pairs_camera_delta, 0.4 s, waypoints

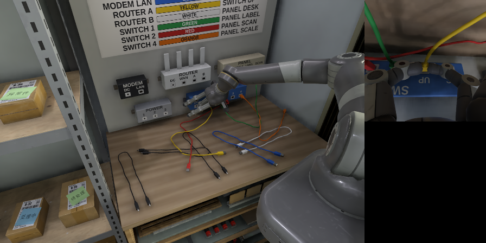R 138 -84 1184, -23 36 90, -91 24 -33, 7, tips 0 -17 157, 30 126 155, 0 14 159, -30 126 156. Base. Camera 711, -4 -81 -59

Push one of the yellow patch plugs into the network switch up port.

position x=-4 y=-5 z=+9 rotation rx=+0.0 ry=-0.1 rz=-0.1 grip=-7 thumb thumb_x=+0 thumb_y=+18 thumb_z=-11 index index_x=+0 index_y=+1 index_z=+0 middle middle_x=+0 middle_y=-30 middle_z=-21 ring ring_x=+0 ring_y=+0 ring_z=+0 | base forward=+0 left=+0 turn_left=+0.0
